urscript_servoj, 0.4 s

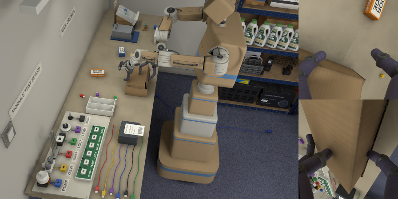R joints 83 5 -104 90 -52 -29 -17, 440 12 109, 39 31 -87, -91 -1 -41, 58, tips 0 -35 146, 0 40 147. L joints 84 -5 -122 43 -30 7 -78, 595 14 102, 43 -36 -83, 52 -66 55, 77, tips 0 48 146, 0 -47 147. Torso joints 566. Base. Camera 330 1589 1428, 3 -71 -70, -99 -12 8
servoj([1.4444, 0.0836, -1.8210, 1.5643, -0.9075, -0.4981, -0.2953]) # right
rq_move(137) # right
set_thumb([0.000, -0.035, 0.146]) # right
set_index([0.000, 0.040, 0.147]) # right
servoj([1.4721, -0.0923, -2.1366, 0.7496, -0.5182, 0.1240, -1.3617]) # left
rq_move(98) # left
set_thumb([0.000, 0.048, 0.146]) # left
set_index([0.000, -0.047, 0.147]) # left
set_torso([0.566])
set_base([0.000, 0.000, 0.0000])

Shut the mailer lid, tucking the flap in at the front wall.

servoj([1.4397, 0.0660, -1.7833, 1.4475, -0.9648, -0.2846, -0.3255]) # right
rq_move(107) # right
set_thumb([0.000, -0.047, 0.146]) # right
set_index([0.000, 0.045, 0.147]) # right
servoj([1.4728, -0.0889, -2.1342, 0.7577, -0.5195, 0.1181, -1.3582]) # left
rq_move(89) # left
set_index([0.000, -0.052, 0.146]) # left
